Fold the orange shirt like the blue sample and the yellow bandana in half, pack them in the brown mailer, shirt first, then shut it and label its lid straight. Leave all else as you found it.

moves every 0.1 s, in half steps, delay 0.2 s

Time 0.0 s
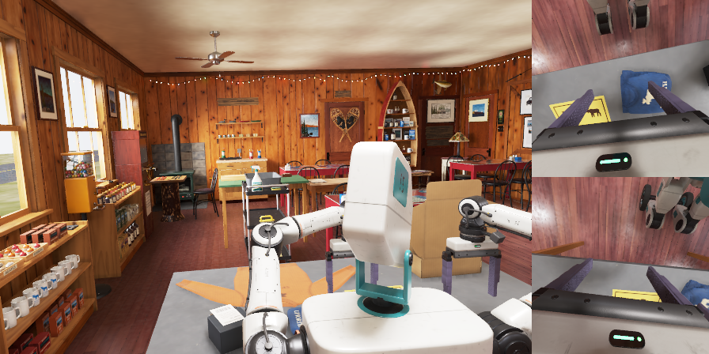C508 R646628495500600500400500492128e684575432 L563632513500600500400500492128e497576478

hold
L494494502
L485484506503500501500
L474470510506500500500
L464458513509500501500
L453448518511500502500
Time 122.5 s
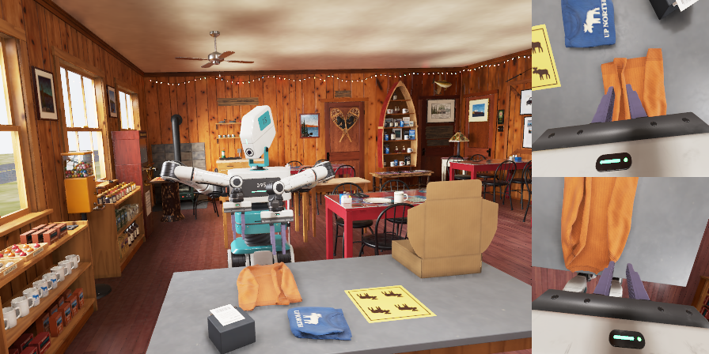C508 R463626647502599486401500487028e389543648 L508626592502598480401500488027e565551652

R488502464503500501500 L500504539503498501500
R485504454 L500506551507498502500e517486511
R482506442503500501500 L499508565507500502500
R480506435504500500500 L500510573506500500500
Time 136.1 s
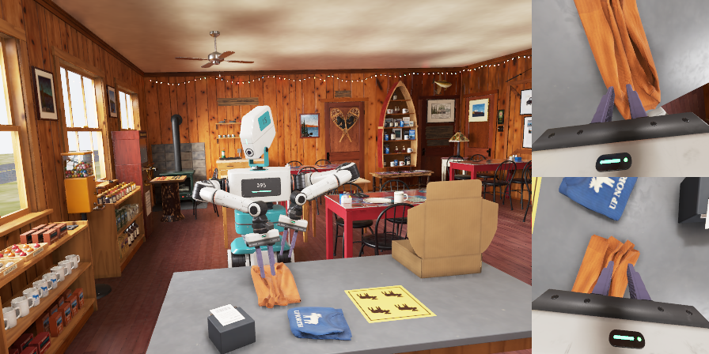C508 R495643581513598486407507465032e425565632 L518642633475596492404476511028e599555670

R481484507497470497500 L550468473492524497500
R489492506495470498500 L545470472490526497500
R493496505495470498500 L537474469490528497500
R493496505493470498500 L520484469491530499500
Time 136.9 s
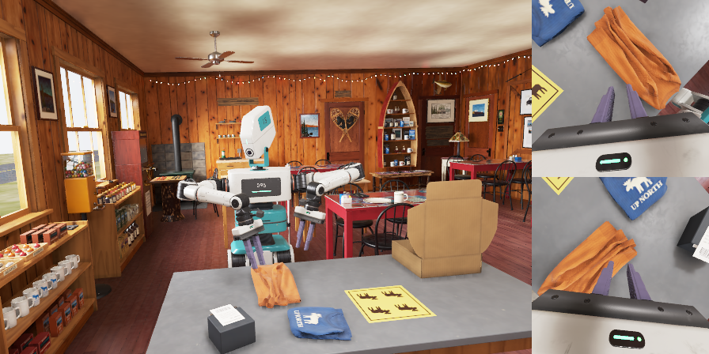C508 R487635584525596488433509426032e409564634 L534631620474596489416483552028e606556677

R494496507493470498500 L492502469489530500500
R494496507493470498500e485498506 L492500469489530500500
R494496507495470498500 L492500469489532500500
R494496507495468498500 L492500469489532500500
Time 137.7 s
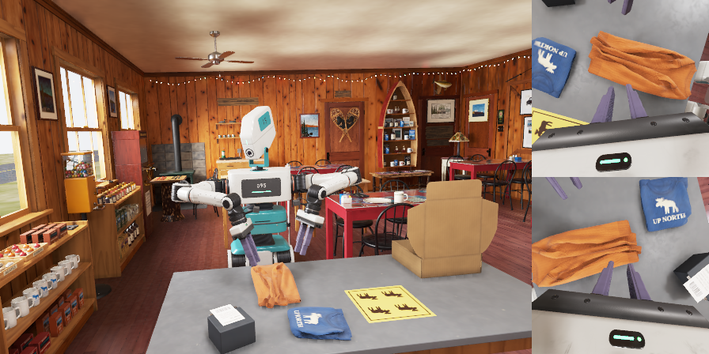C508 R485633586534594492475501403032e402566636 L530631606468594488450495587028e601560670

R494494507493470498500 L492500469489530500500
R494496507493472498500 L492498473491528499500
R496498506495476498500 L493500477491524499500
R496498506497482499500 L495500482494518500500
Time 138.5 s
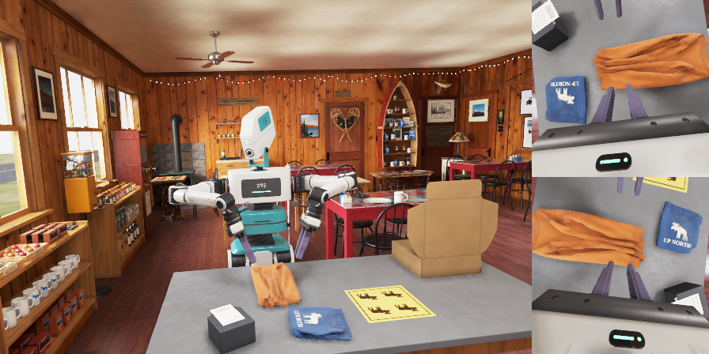C508 R482631589538592498512493401032e398569637 L527631595464593489486507599028e595565664

hold
B504500500
B515500500
B527500500
B530500500
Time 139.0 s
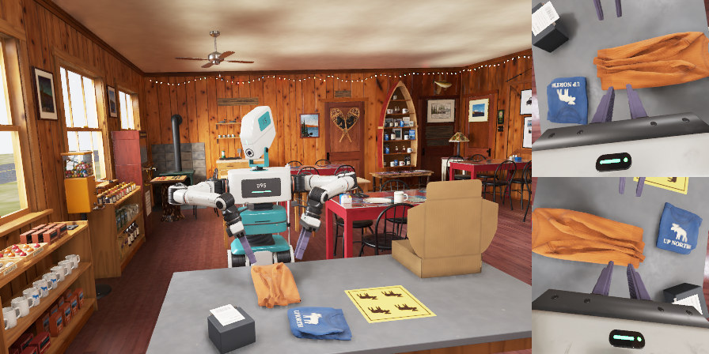C508 R482631588538592498512493401032e398569637 L527631594464593488487508599028e595565663

B521500500
hold
hold
R499496503
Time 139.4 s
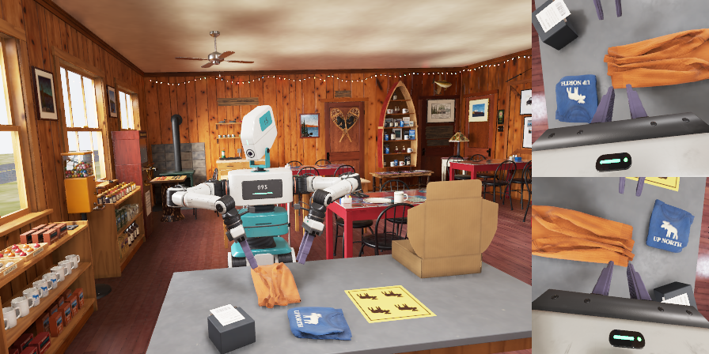C508 R484632576538592499512494401032e400569626 L529632583464593489487507599028e596565652

hold
hold
hold
hold
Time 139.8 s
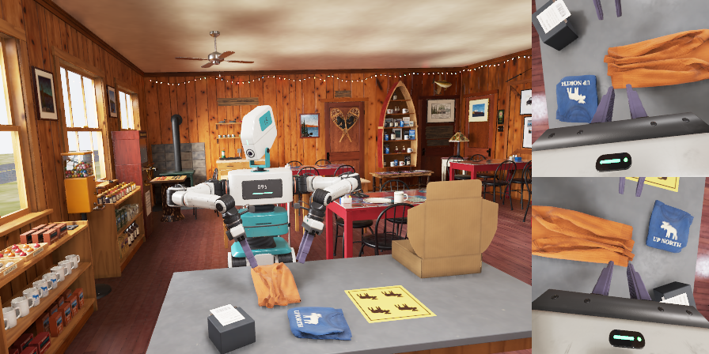C508 R484631577538592498512493401032e399569626 L528631584464593488487507599028e596565653

R505510496502500499530 L493510494503500501532
R509522490506500498500 L487522488503500503500
R514536486507500497500 L478534483506500504500
R519544482509500496500 L473542478508500505500
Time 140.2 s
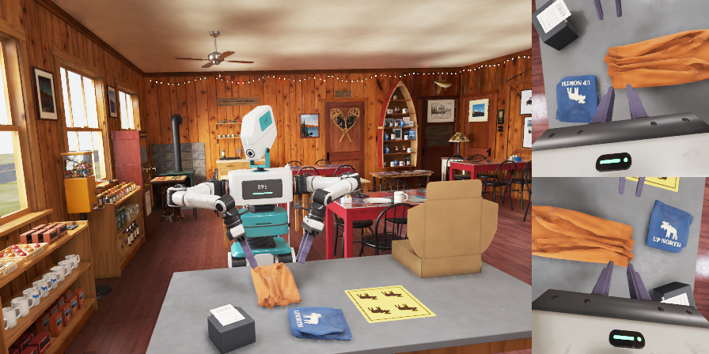C508 R484632577538592499512494401032e400569626 L528632583464593489487507599028e596565652

R520548480509500496500 L471546475509500507500
R520548480509500496500 L473548474507500508500
R521548481509500496500 L472548476507500506500
R521548481507500497500 L472546476507500506500
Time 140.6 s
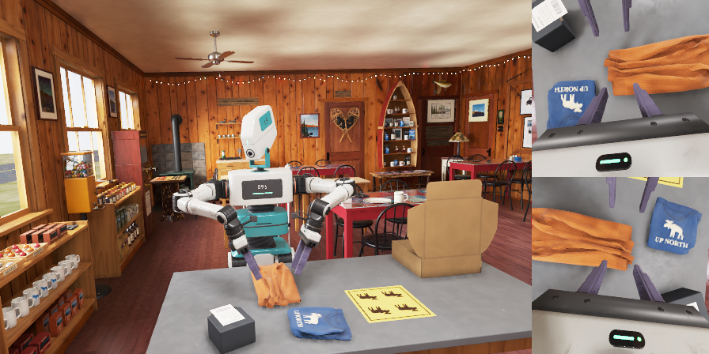C508 R488641573541591505512500401062e407575623 L522641578460591494487500599060e588571646

R518550485507500497500 L474548478507500506500
R517552487506500498500 L478552481506500504500
R514554492 L481556488503500503500
R511552496501500497500 L485556493
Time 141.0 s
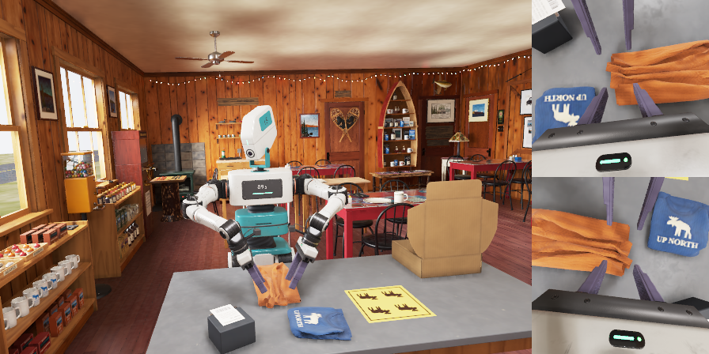C508 R492652570543589512513507401062e418583621 L516651573455589500487493599060e577580641

R507542497 L492546495
R504530499500502500500 L494532496
R503516501 L497516499500500500500
hold
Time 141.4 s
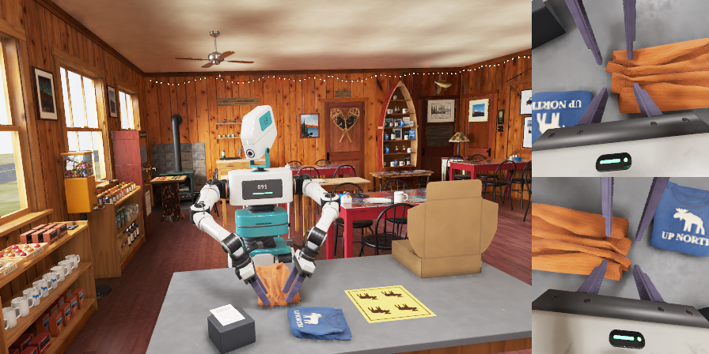C508 R495663568544589514513509401062e425589621 L513663571454589502488491599060e569587639

hold
hold
hold
R502502499 L497502499
R506506500 L495504498
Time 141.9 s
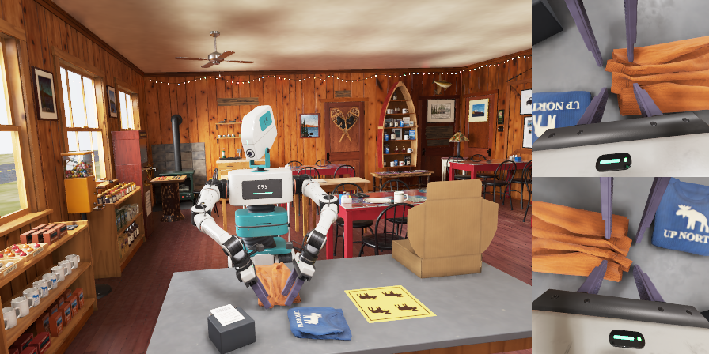C508 R495665569544589514512509401062e426590621 L513665571454589502488491599060e568588639

R507508502 L493504498
R507508502 L494504500
L496504501
L498504501
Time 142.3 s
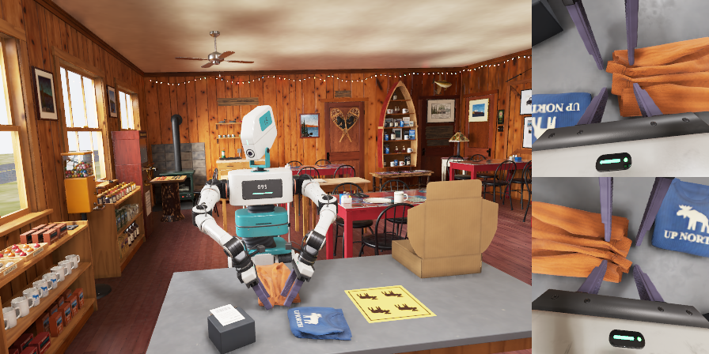C508 R496666569544589514512509401062e427590621 L512665571454589502488491599060e567589639

R500504500 L500504500
L500504500
R501504502 L500504500
R501506502 L498506501
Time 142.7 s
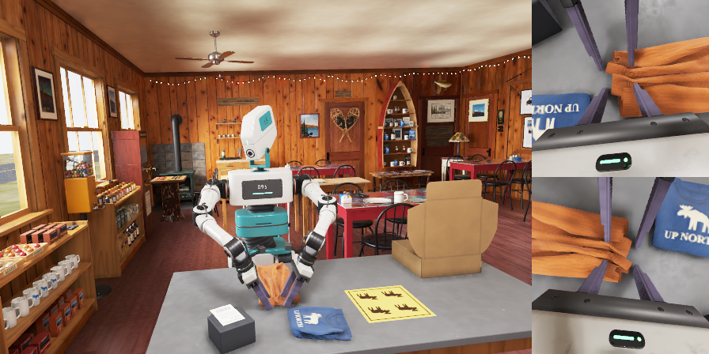C508 R496667569544589513512509401062e427591622 L511666571454589502488491599060e566589639

hold
L500506500
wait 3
R501506502500500500460 L500506500500500500460
R501506502500500500460 L500506500500500500460
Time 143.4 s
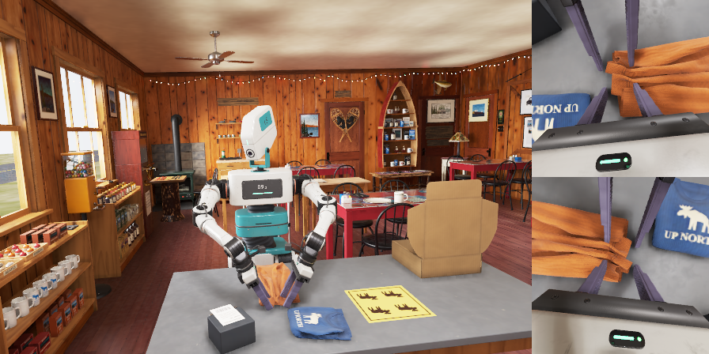C508 R496667569544589513512508401062e427591622 L511667571454589502488491599060e566589639

R501506502501498502460 L500506500500500500460
hold
R499506498500500500490 L501508497499500498490
R499508496500502500490 L501510497499500498490
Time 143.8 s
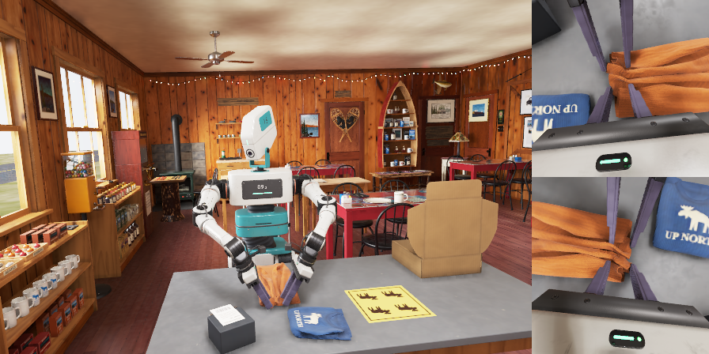C508 R497667569544589514513509401035e427591622 L511666572453588503488491599027e566590639

R499508496500500500490 L503508497497500499490
R499508498500500500490 L503508497497500499490
R499508498500500500492
R497508499498500501493 L500508500502500499490
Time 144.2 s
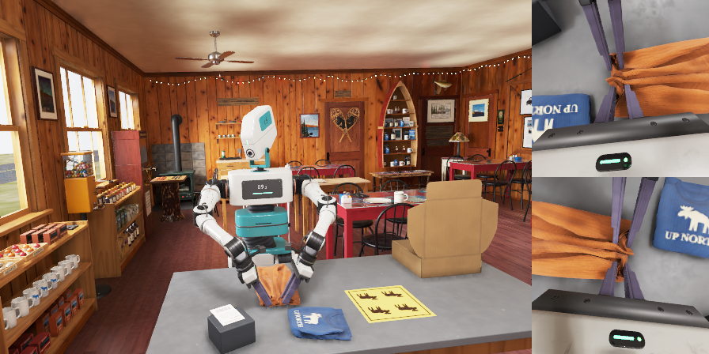C508 R497667569544589514513509401014e428591622 L511666571453588502488491599026e566589639

R499506498498500501493 L500508500502500499490
R499506498501500502493 L502510499499500498492
R499508498501500502500 L502510499499500498494
L503508501499500498491
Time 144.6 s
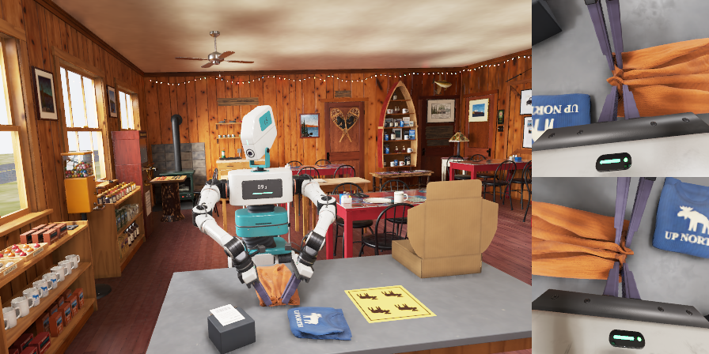C508 R497666569544589513513509401008e427591622 L511666571453588502488491599014e566589639

L503508501499500498491
L504510499500500500495
hold
L502510499
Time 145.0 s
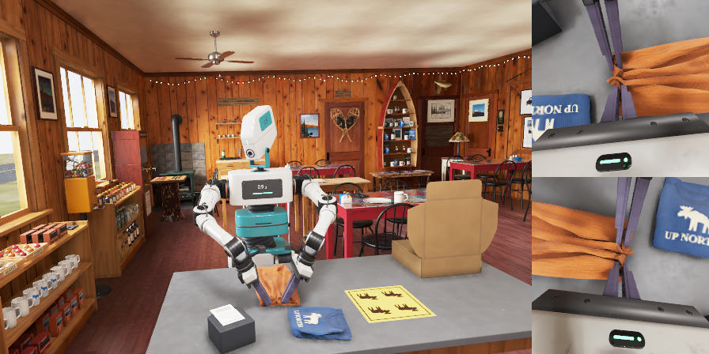C508 R497667569544589514513509401008e428591622 L511666571454589502487492599008e567589639

hold
L502510499499500498495
hold
hold
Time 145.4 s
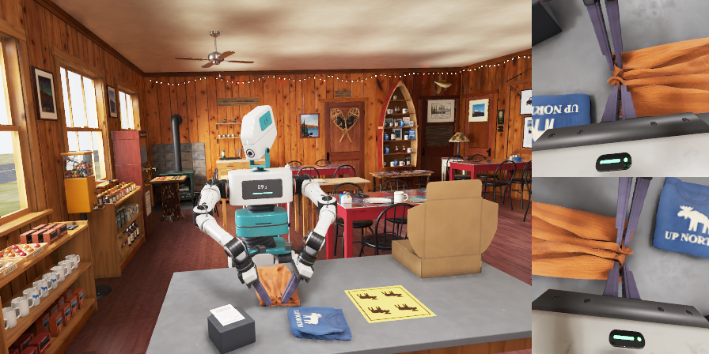C508 R497666569544589514513509401008e428591622 L511666571453588502488491599005e566589639

L502508499
hold
hold
L502510499
hold
hold
hold
hold
hold
hold
hold
L502508499
hold
L502510499
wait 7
L502508499
hold
hold
L502510499
hold
hold
hold
R498510501 L503508501
R498508505 L502508506
R497508510 L502510510
R496508512 L502508512
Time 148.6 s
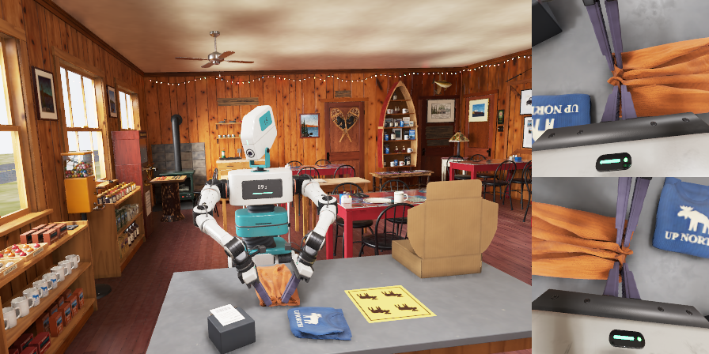C508 R497667569544589514513509401008e427591622 L511666571453588501487492599006e567589639

R496508512 L501508513
R496508512 L501508513
R496506512 L501508513
R496508512 L501508513
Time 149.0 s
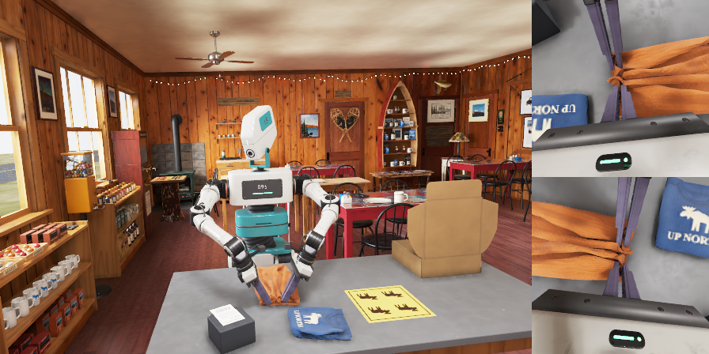C508 R496666571544589513513508401008e424591622 L511666573453588501487492599006e570589640

R498508511 L501510513
R497506514 L501508513
R498508511 L500508511
R498508505 L501510508
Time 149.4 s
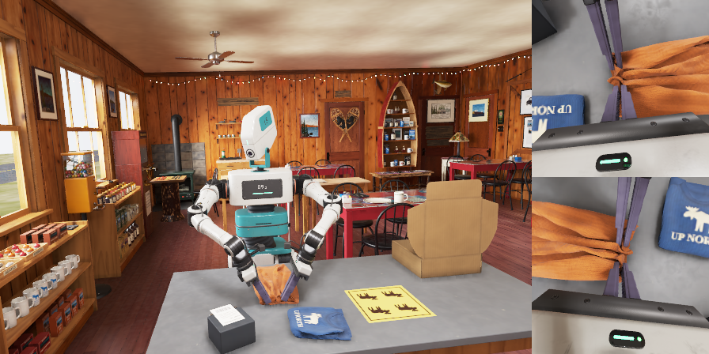C508 R496666573544589513512508401008e421591622 L510666575453588501487492599005e573588641

hold
hold
hold
hold
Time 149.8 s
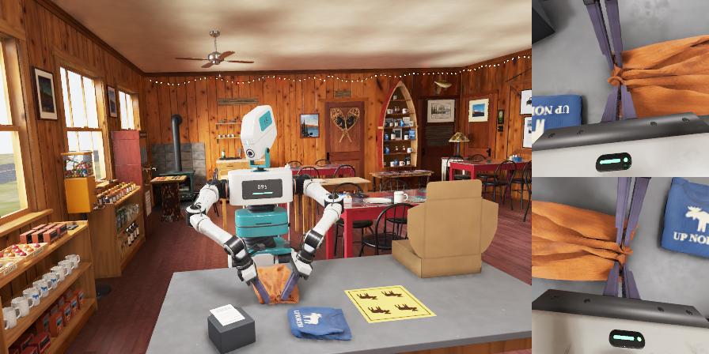C508 R496666574544589513513508401008e420590622 L510666576453588501487492599005e574588641

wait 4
R500500504 L501504504
R498492507498500501500 L502496506501500497500
R499482509 L503484507499500498500
R499470509496500500500 L501472508497500499500
R501462513496498500500 L500462511495500498500
R499460515496498500500 L501460515495500498500
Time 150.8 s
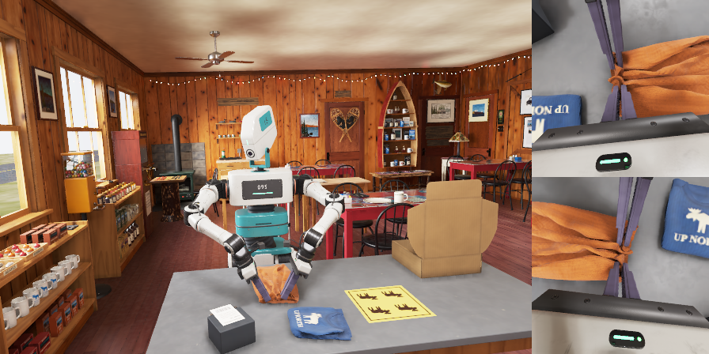C508 R496665575544589512512508401007e417589622 L511665577454589501487492599005e576587641

R500460517493500498500 L498460518494502500500
R499460520493500498500 L498460518494502500500
R497460520493500498500 L497460520493500498500
R496462523493500498500 L497462520493500498500
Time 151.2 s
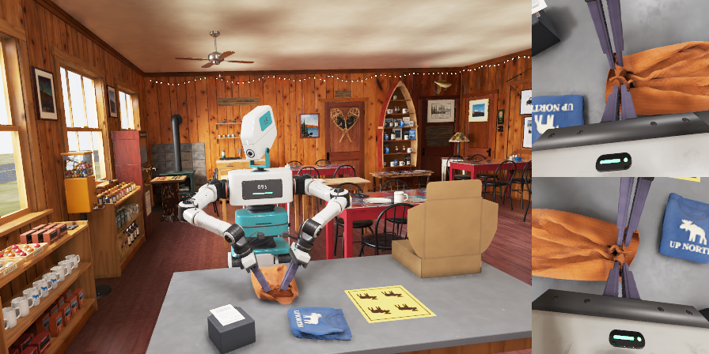C508 R496656578544589508513503401007e411584623 L510656580455589497487497599005e582581643

R497464525493500498500 L497466525493500498500
R497466525493500498500 L497466525494500500500
R497468527493500498500 L497468527494502500500
R497470531493498498500 L494470530493502498500
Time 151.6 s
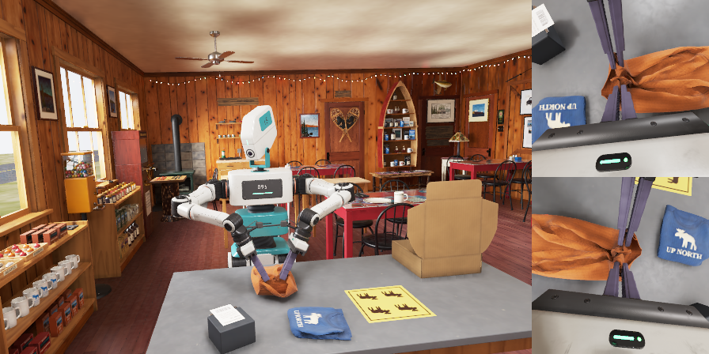C508 R495647583545589503513497401007e403579624 L510648585456590492487503599005e588575646

R496472534494498500500 L495472532493500498500
R496474534494500500500 L496474534493500498500
R496474534493500498500 L496474534494500500500
R496474534493500498500 L496474534494500500500e520474518
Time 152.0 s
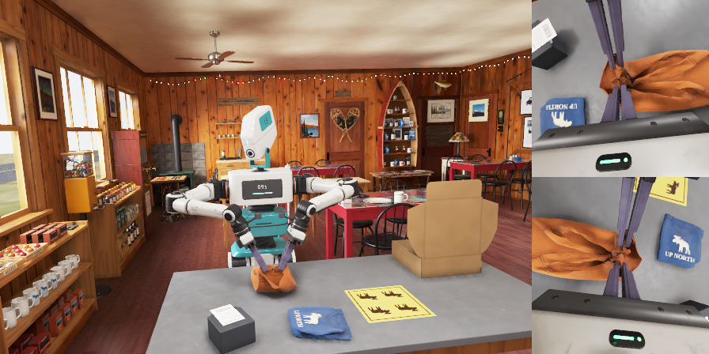C508 R494641590546589498513491401007e397575627 L509641592457589487487509599005e594570650

R497476531493500498500 L497478531494500500500
R495480527496500500500 L495480527496502500500
R497486520498500501500 L496484519496502500500
R499490513498500501500e493484505 L498490511497500499500
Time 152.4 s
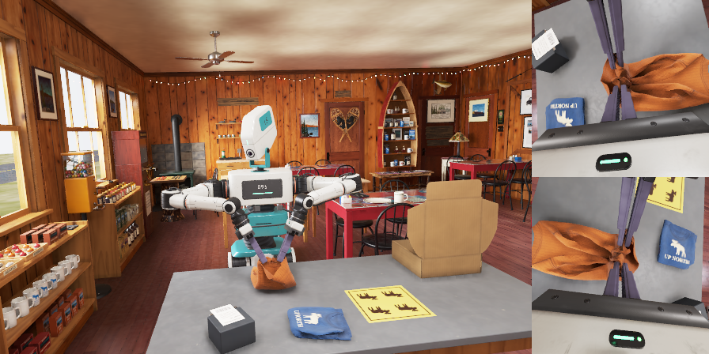C508 R493635597547588492513485402007e392572629 L508635599457589482487514598005e598565654

Re499488503 L498496507
R499498503500498500500
R500500500
hold
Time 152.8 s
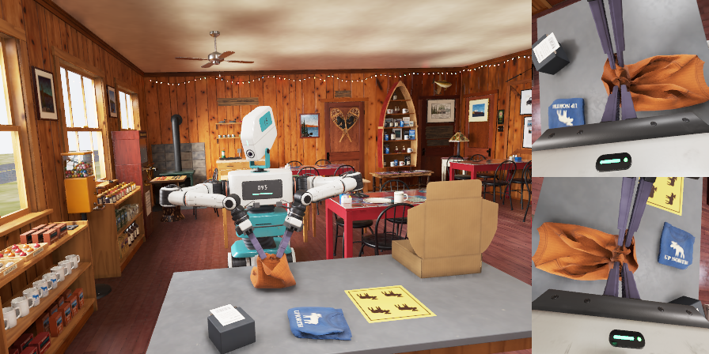C508 R493633600546588491512483402007e390569631 L508633602458588480488516598005e599564655

L500500500498500501500
B494500500
B482500500
B467500501
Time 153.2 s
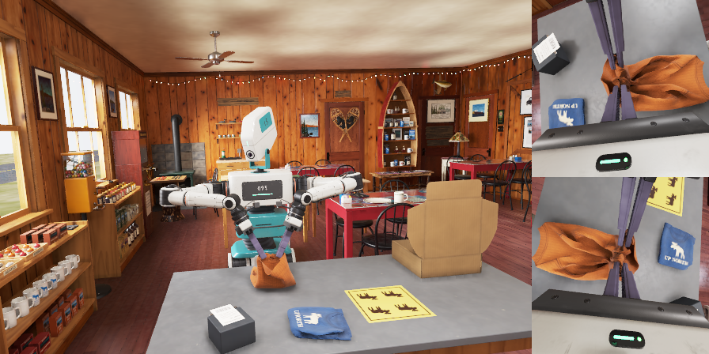C508 R493632600547588491513483402007e390569631 L507633602457588480488516598005e599564655

B455500501
B447500501
B445500500
B448500500
